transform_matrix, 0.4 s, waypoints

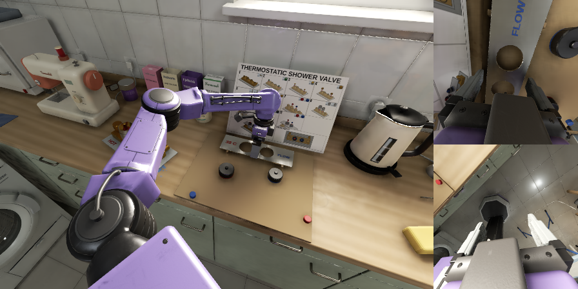R 353 -235 268, 0 0 -100, 0 -100 0, 94. L 587 344 47, 0 0 -100, -89 -45 0, 94. Base. Head 47 46. Camera 105 59 604, 47 51 -72, 74 -68 0
right matrix: 1.000 0.001 0.002 0.353 0.001 -1.000 0.001 -0.235 0.002 -0.001 -1.000 0.268; gripper: 0.094
left matrix: 0.453 -0.891 -0.003 0.587 -0.891 -0.453 0.002 0.344 -0.003 0.001 -1.000 0.047; gripper: 0.094
base: 0.000 0.000 0.000
head: 0.826 0.798

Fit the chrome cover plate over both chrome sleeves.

right matrix: 1.000 0.001 0.002 0.354 0.001 -1.000 0.001 -0.235 0.002 -0.001 -1.000 0.268
left matrix: 0.453 -0.892 -0.002 0.587 -0.892 -0.453 0.003 0.344 -0.003 0.000 -1.000 0.028
